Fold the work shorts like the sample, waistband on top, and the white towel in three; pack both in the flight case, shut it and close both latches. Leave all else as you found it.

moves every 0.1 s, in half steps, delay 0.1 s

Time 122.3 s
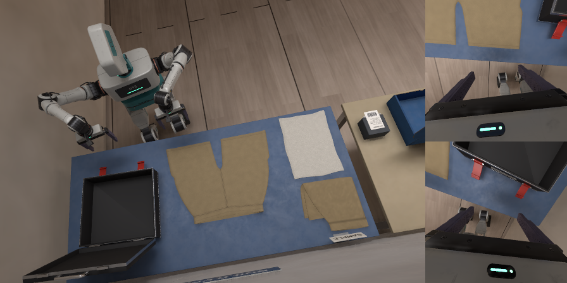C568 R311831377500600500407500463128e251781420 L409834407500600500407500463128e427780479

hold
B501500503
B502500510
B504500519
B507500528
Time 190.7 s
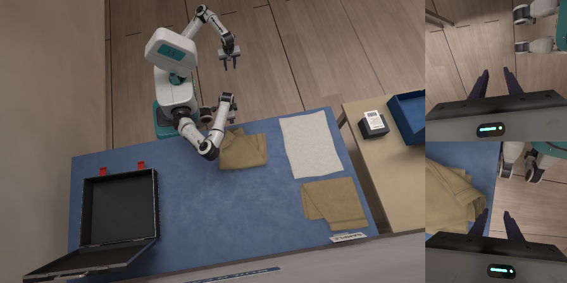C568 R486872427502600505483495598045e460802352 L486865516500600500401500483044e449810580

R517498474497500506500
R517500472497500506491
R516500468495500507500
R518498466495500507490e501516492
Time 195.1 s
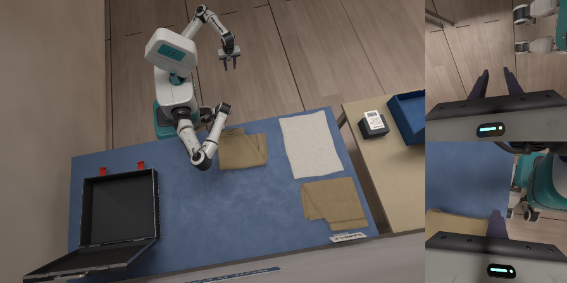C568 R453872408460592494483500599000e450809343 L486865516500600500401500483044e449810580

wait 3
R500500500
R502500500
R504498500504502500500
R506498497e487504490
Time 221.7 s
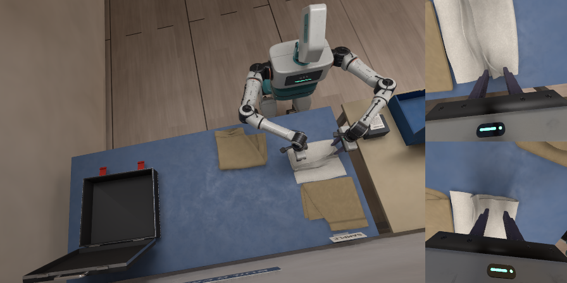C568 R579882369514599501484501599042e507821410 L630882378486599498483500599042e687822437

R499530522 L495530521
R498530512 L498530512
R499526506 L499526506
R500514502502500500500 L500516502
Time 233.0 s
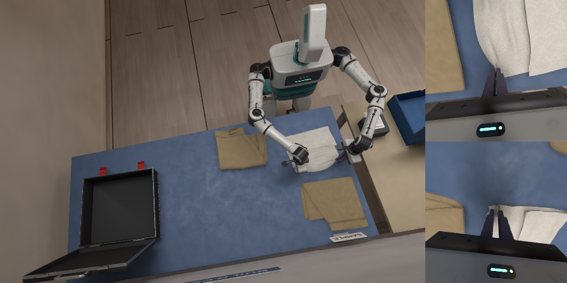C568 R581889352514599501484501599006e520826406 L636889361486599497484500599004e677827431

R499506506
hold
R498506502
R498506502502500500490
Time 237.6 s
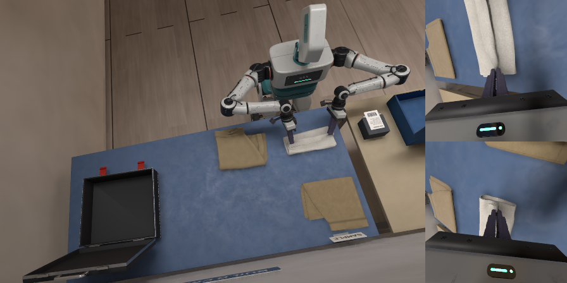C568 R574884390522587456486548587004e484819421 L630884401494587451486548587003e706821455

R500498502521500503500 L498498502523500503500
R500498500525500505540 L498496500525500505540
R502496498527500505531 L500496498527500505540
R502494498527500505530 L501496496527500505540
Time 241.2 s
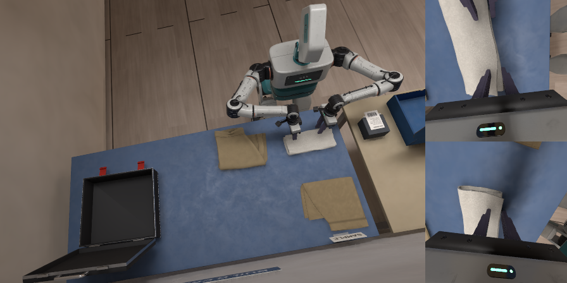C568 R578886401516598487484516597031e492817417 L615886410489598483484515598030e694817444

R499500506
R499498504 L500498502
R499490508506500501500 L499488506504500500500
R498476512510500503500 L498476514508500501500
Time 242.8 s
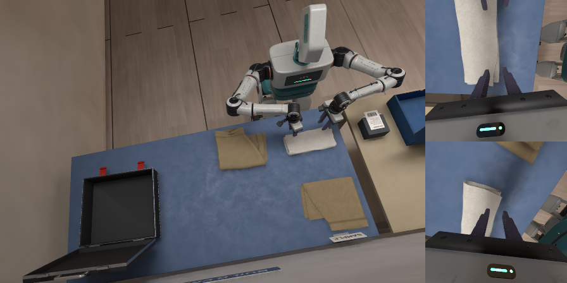C568 R575875402514599498463507593038e492814417 L619874410489599493463502593038e695812446

R494490485496464502500 L520492483506464501500
R492492485496464502504 L520492485506464501503
R492494487498464502500 L519494488506464501500
R492496487498464502504 L517496488506462501504
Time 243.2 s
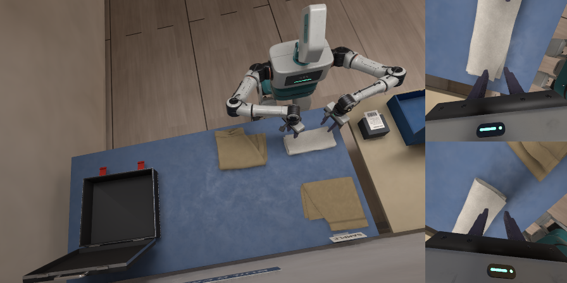C568 R574873399513599499438508578046e493815417 L623873407489599495439497579045e696812447

R494498485496464502500 L517498488508464501500
R494498487496464502503 L515498488508464501504e498490502
R496498486496464502500 L513498488506464499500
R496500486496464502503 L511498491506464499503
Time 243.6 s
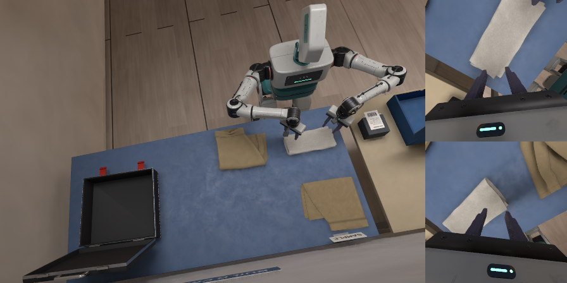C568 R572872396511599500419509558053e493817416 L626872404490599497419493558053e695810447

R496500486498466500500 L511500491506464501500
R496500486498466500503 L509502491504466503500
R496504486496466499500 L507504493504466503500
R498508484496466499500e498504500 L507508493504466501505
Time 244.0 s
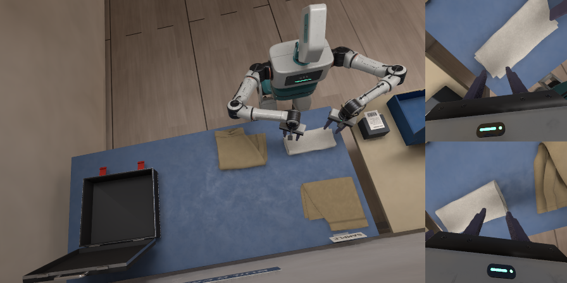C568 R572873392511599501405510530059e494819415 L628873402488599499405489530061e696810448

R498512482496468499500 L507512491502468502500
R500514484496468497505 L505514491502468504500
R500518486498468496500 L505518493504468503500e504500503
R500520488498468496500 L503520494502468504505
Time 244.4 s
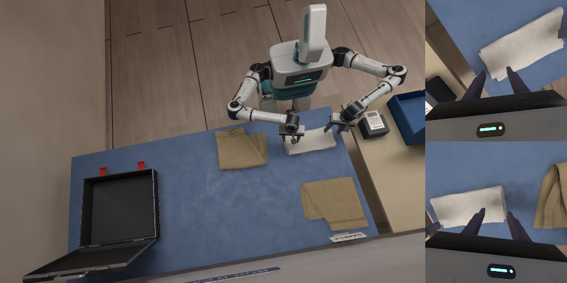C568 R571876389513599502401513509064e493821415 L630876400487599499401487508061e697811448

R501520490496468497500 L503520496502468504500
R499520492496470497503 L504522498502470502500
R500522496498478498500 L502522498502478502500
R500522498498486500500 L498520498502486502500
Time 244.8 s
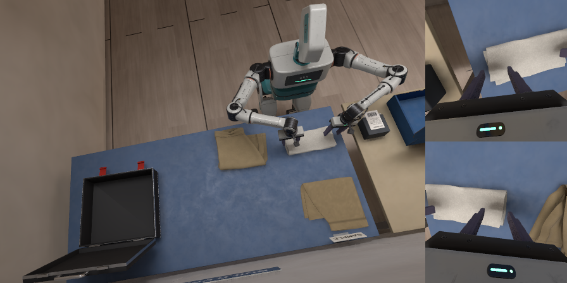C568 R571880388515599502402515487067e493824415 L630880400485599497402485486066e698812449

R500524500 L500524500
R500526500 L500526500
R500526500 L500524500
R500522500 L500522502
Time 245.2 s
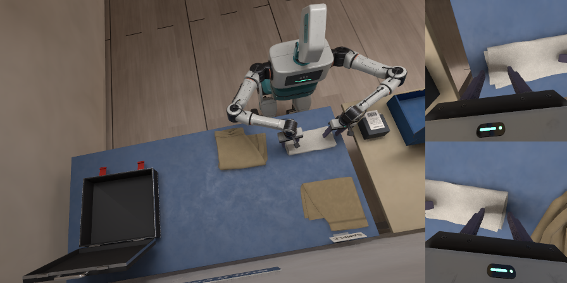C568 R571886388514599502402514484067e492827414 L630886400485599498402485484066e698815448

R500518500 L500520500
R500516500 L500516498
hold
hold
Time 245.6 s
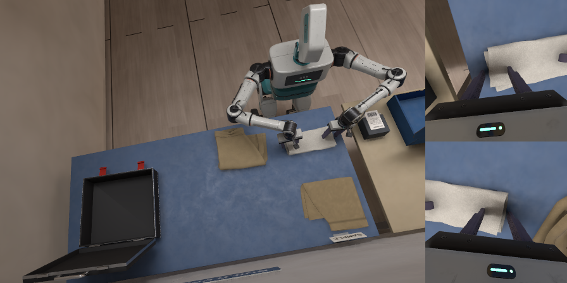C568 R571889388514599502402514484067e492828414 L630889400485599497402485484066e699816448

R502504502501500496494 L498504500499500504495
R504504501501500494488 L494504499499500506489
R508506501501500494500 L492504499499500506500e502500504
R508504501501500494490 L490506499499500506485
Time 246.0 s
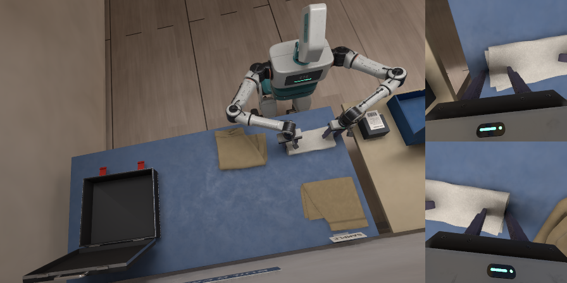C568 R572889388517598502403517484056e491829415 L629889399483598497403482484056e699816449

R510504501503500492490 L492504499499500508500
R508504501503500494497 L492504499499500508492
R510504501501500492500 L490504497499500508490
R512506502501500490490 L492504497499500508493
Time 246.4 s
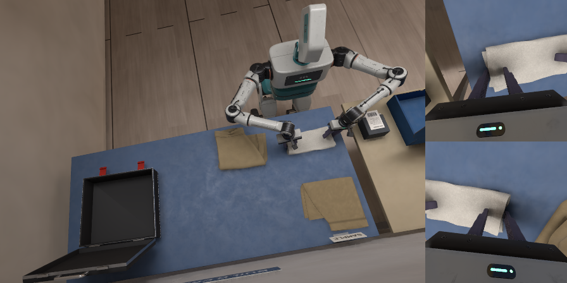C568 R573888388521598503404522484047e490830415 L628888399478597496404477484040e701817449

R512506502 L492504497499500506500
R514506502501498494490 L492502499499500504494
R512504500501498496490 L490502497
R510502501502500498490 L492500497500500502493
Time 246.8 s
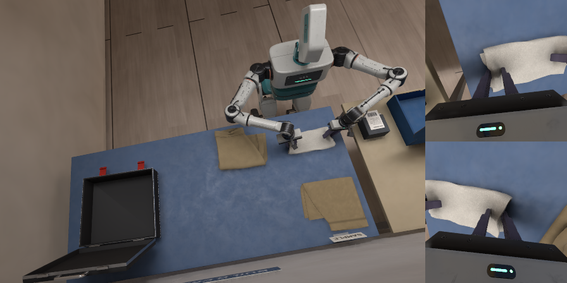C568 R575889388525597504405525484029e490831415 L626889399475597495405474484030e701818450

R510500501 L494500497
R508500501500500498490 L496500499500500500494
R506500501500500498490 L494500499
R504500501 L494500499
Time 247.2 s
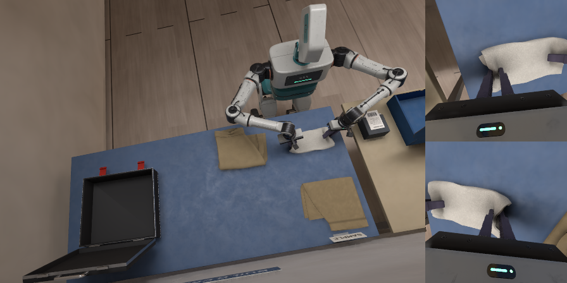C568 R577888389526597504405526484017e491831415 L625888399474596495405474484018e700818449

hold
hold
R500500500500500500492 L500502500500500500491
R500502500500500500492 L500502500500500500491
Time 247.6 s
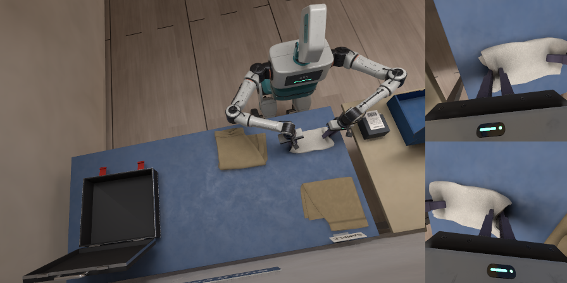C568 R577888389526596504405526484013e491831415 L624888399474596495405474484013e700818449

R500502498500500500494 L500502500500500500493
R500502498500500502494 L500502500500500500493
R500502500500500502494 L500502500502500500493
R500502500500502500494
R500502498500502500494 L500504500500500498494
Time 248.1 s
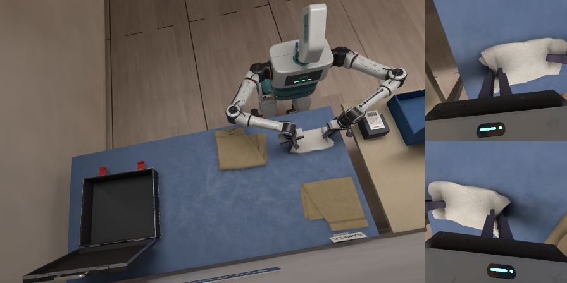C568 R577888389525597505405526484011e491831415 L624888399474596496405474484012e700818448

R500502498500500500500 L500504500500500498494
Re502492500 L500504500500500500494
hold
hold
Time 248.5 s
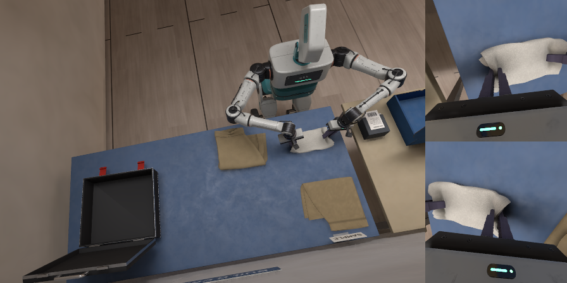C568 R577888389525597504405526484011e491830415 L624888399474596495405474484011e700818449

R500502500
hold
hold
R502490500 L500490500
R504476500 L500478498
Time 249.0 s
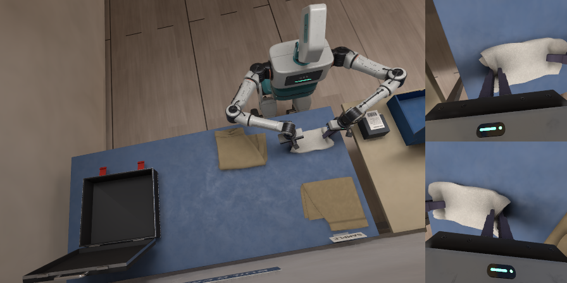C568 R577887389526597504405526484011e491830415 L624887399474596495405474484011e700818449

R504462500 L498464496
R504454500 L497454494
R504448501 L499446492
R502444500 L499442490e488472500
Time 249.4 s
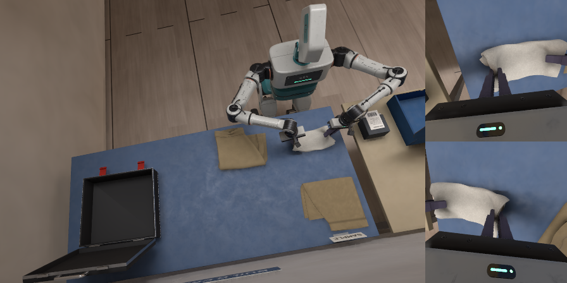C568 R578876389525597504405526484011e493826414 L624876397474597495405474484011e699814449

R501442496 L501442490e488470501
R501442492 L502444488
R503442490 L502444486
R504442487 L502442486
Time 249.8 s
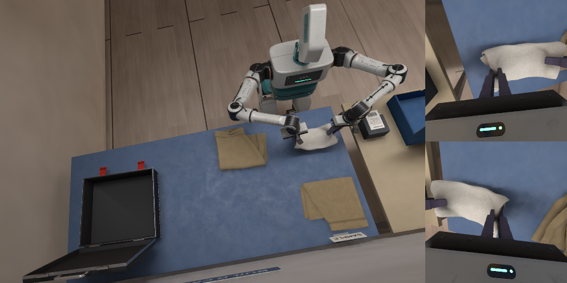C568 R578863387525597505405526484011e495820414 L624863394474597496405474484011e696809448

R504444485 L502442486
R504446483 L502444484
R502448482 L504450481
R504452481 L502454484e479478497
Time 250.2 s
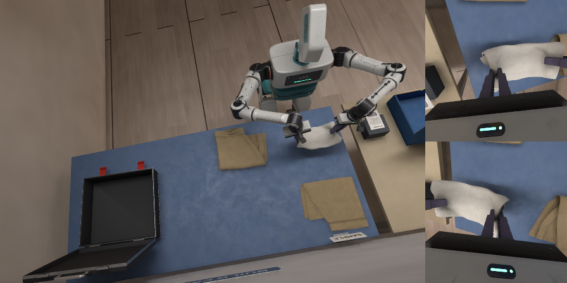C568 R579852384525597505405526484011e500815414 L624852391474597496405474484011e692805447

R504462483e516476502 L502464486e482480498
R503474490 L502472488
R501486494 L501484494
hold
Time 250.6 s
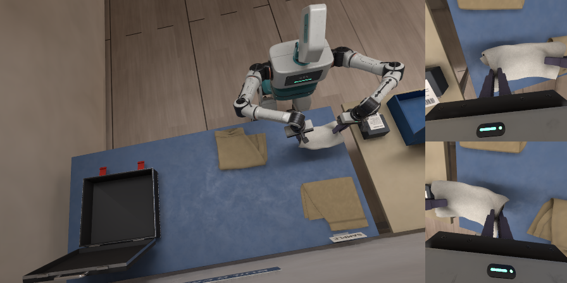C568 R580846381525597505405526484011e504811414 L625846389474597496405474484011e689801447

hold
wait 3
B500500501
B500500505
R500498500 B500500512
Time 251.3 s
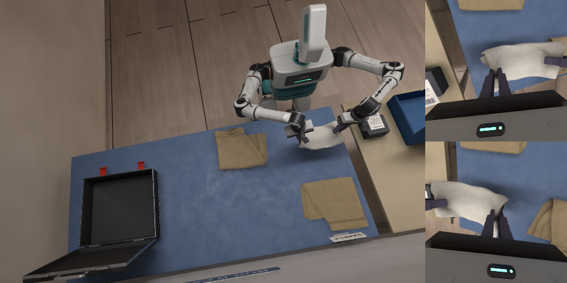C568 R580846381525597505405526484011e504811413 L625846389474597495405474484011e689801447

B500500519
B500500525
R502500500 L502500500 B500500531
B500500537
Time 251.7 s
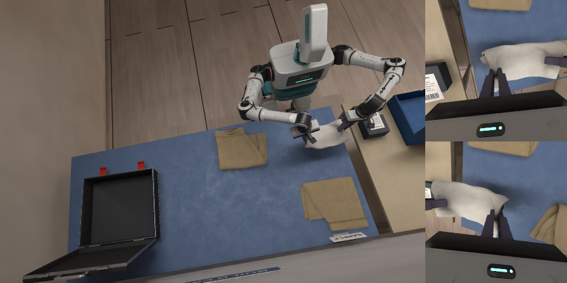C568 R590846381525597507406526477011e511811407 L634846392475597493406474477011e693802455

L502500502 B500500543
B500500548
L500500500500498500500 B500500553
R500500502 B500500558
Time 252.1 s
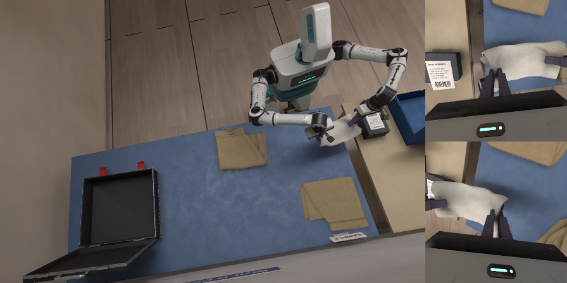C568 R608846383524597510411526463011e527811398 L650846401476596490411474463010e700802472

B500500563
R502500500498498498500 L502500502 B500500567
B500500571
R500500500500498500500 B500500574
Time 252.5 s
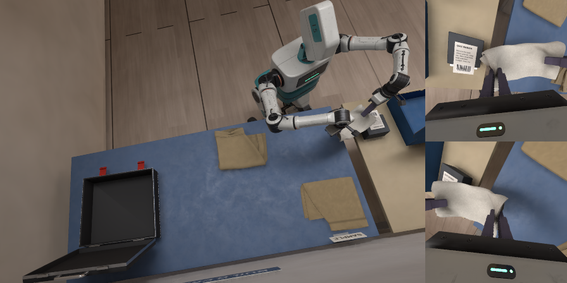C568 R633846390522597514420526445010e550811388 L671846417479597485421474445010e704802497

B500500576
R500500502 B500500578
B500500580
B500500582
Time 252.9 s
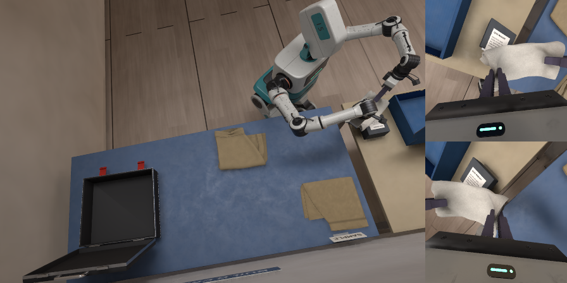C568 R659846405517597519436526427010e579811383 L689846440483596480436474428010e702802526

B500500583
B500500582
B500500582
B500500581
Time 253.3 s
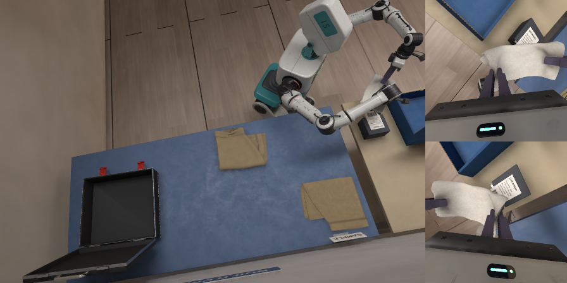C568 R682846428511597523457526414010e611811386 L702846469489596476457474414010e693802555

B500500580
B500500578
B500500575
B500500572
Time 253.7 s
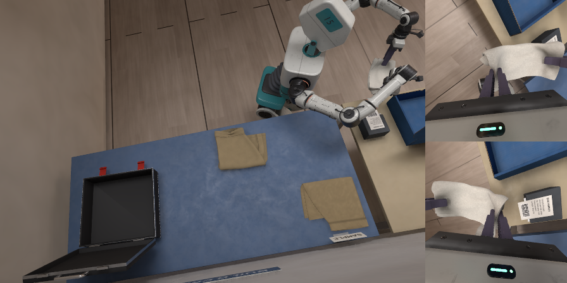C568 R698846453505597525479526406010e639811395 L708846498495596474479474406010e678802580

B500500569
B500500566
B500500561
B500500556
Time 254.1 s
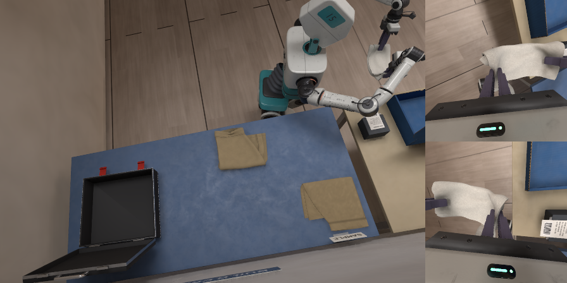C568 R706846478500597526499526403010e660811409 L706846524500596474499474404010e661802597

R500498498 B500500552
B500500547
B500500541
L500500498 B500500534
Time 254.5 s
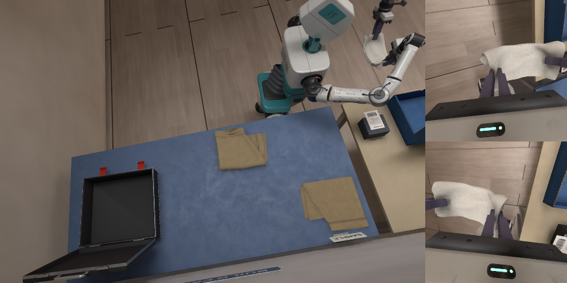C568 R708846496496597525513526404010e673811421 L702846541504596474513474404010e646802607

R500500498 B500500528
B500500523
B500500517
R500500498 L502500498 B500500510
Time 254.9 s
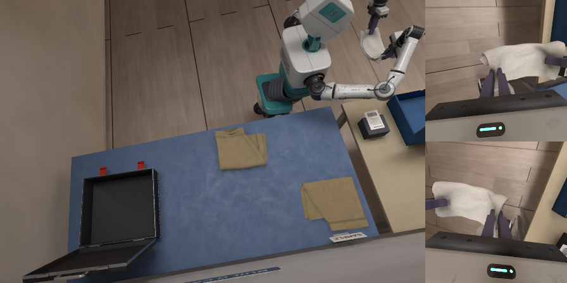C568 R709846505495597525520526406010e679811427 L699846550506596474520474406010e638802611

hold
B497500500
B493500499
L498498500 B489500500
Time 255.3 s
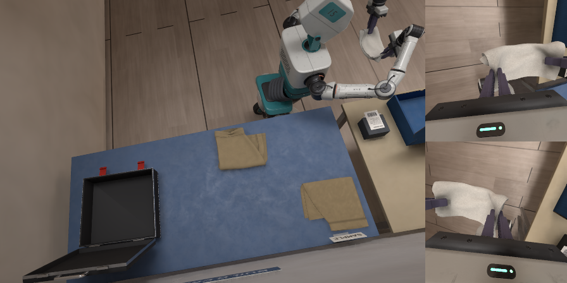C568 R708846505494597525520526406010e678811427 L698846550506597475520474406010e637802611

B484500500
R500500500 B480500500
B476500500
B471500500
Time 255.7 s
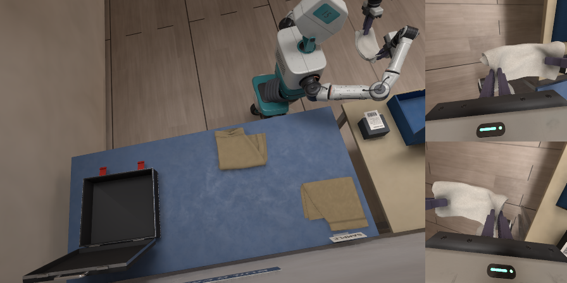C568 R699846503494597525520526406010e670811425 L689846548506597475520474406010e628802609

B467500500
B464500500
B460500500
B456500500
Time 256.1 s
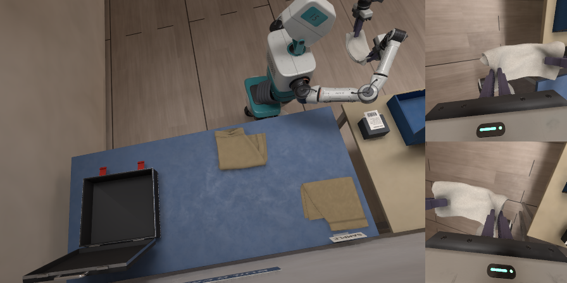C568 R684846500494597525520526406010e654811422 L674846545506597474520474406010e613802606

B452500500
B449500500
B446500500
B444500500
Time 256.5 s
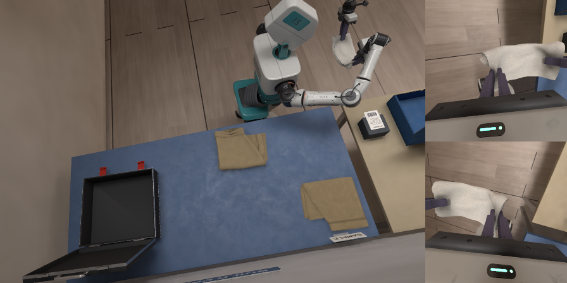C568 R661846495494597525520526406010e632811418 L652846540506597474520474406010e590802602

B441500500
B438500500
B435500500
B434500500
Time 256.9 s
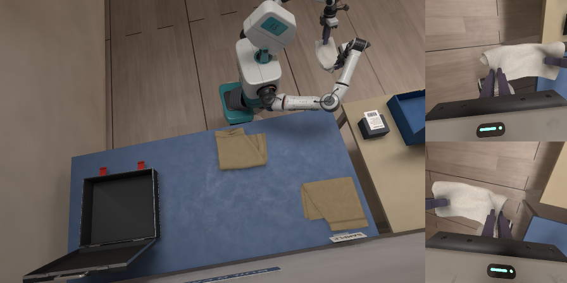C568 R630846489495597525520526406010e605811412 L621846534506597475520474406010e563802596

B432500500
B430500499
B429500499
B428500500
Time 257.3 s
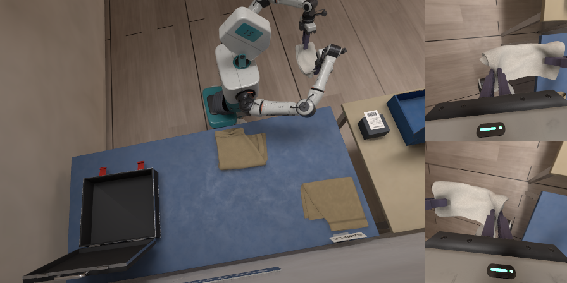C568 R604846483495597525520526406010e574811406 L594846528506597474520474406010e533802590

B428500500
B427500500
B427500500
B426500500
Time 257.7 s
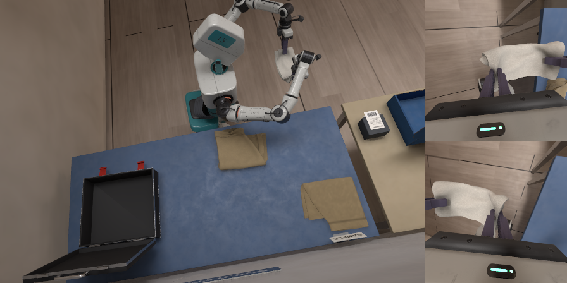C568 R572846477495597525520526406010e542811399 L562846522506597475520474406010e501802583

B427500500
B428500500
B429500500
B429500500
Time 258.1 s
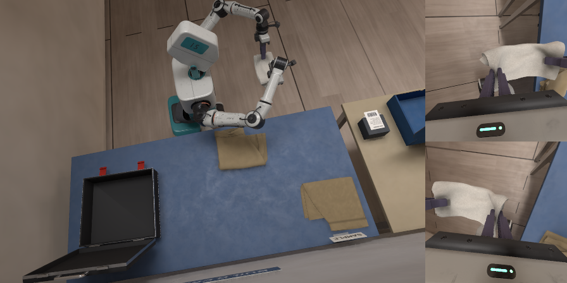C568 R540846471495597525520526406010e510811393 L530846515506597475520474406010e469802577

B431500500
B433500500
B435500499
B437500499
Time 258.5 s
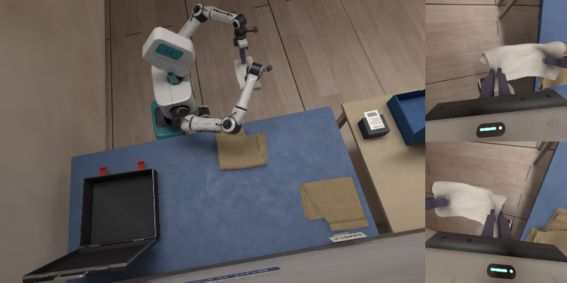C568 R510846464495597525520526406010e480811387 L500846509506597474520474406010e440802571

R500500500 B439500500
B441500500
B444500500
B448500500
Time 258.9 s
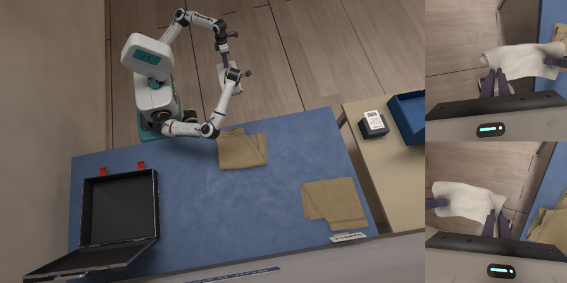C568 R484846459495597525520526406010e454811382 L474846504506597475520474406010e414802566

B451500500
B454500500
B458500500
B462500500
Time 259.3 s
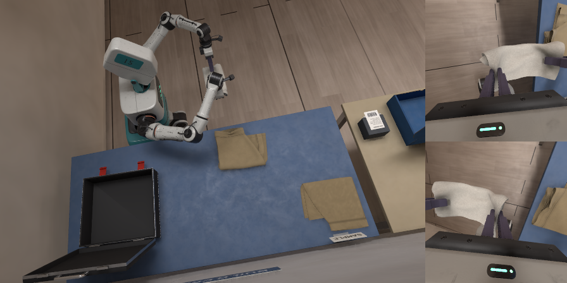C568 R464846455495597525520526406010e434811378 L454846500506597475520474406010e393802562

B466500500
B469500500
B473500500
B478500500
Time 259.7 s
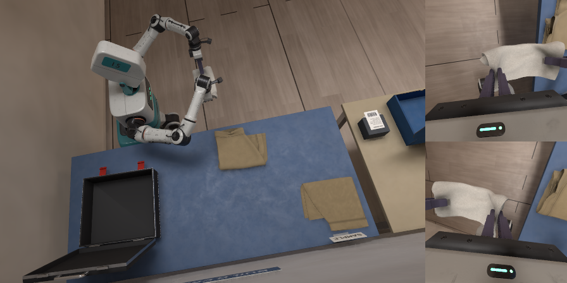C568 R450846452495597525520526406010e420811375 L440846497506597475520474406010e380802559

B482500500
B486500500
B491500500
B496500500
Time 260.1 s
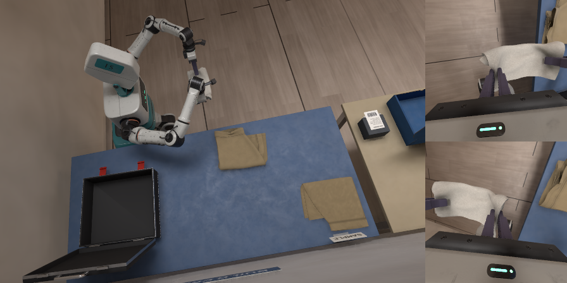C568 R443846451495597525520526406010e414811374 L434846496506597475520474406010e373802558

B499500498
B500500494
B500500488
B500500481
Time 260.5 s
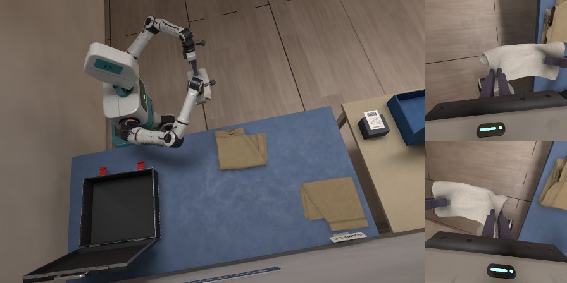C568 R443846449495597525518526405010e412811372 L435846494505597474518474405010e375802557

B499500474
R500500498500500500500 B499500468
L500500498 B500500463
B500500457
